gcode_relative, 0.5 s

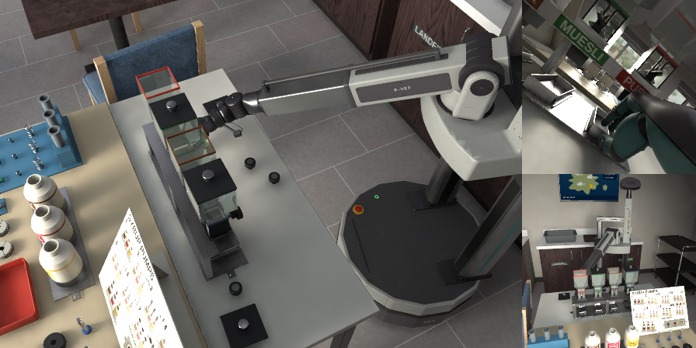R 868 -188 31, 51 15 -84, 81 24 54, 14, tips 15 33 122, 24 62 123, 6 62 122, -8 31 78, -18 32 70. Base. Camera 777 912 1322, -9 -59 -80, -99 15 -1

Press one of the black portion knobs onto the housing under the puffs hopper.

G91 G1 X-34.4 Y-4.8 Z16.2 A-0.4 B2.3 C0.2 S19.6
M100 (thumb) -0.2 -4.2 0.0
M100 (index) 0.0 4.4 0.4
M100 (middle) -0.7 4.0 0.2
